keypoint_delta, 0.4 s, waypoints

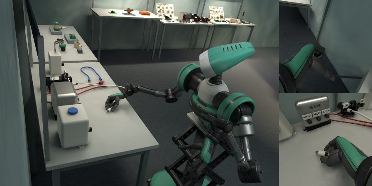R -81 905 1408, -23 73 -64, -94 0 33, 14, tips 16 27 124, 16 67 126, 6 44 74, -10 40 66, -22 39 60. L 274 691 757, -79 61 11, -7 -26 96, 96, tips 15 12 123, 21 -106 124, 4 -106 125, -13 -107 122, -28 -104 102. Base. Camera 918, 6 47 88, 99 -13 0

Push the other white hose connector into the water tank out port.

R500502500487500504513500495t499506500i500491500m500500500r500500500l500500500 L499500500 B500500500
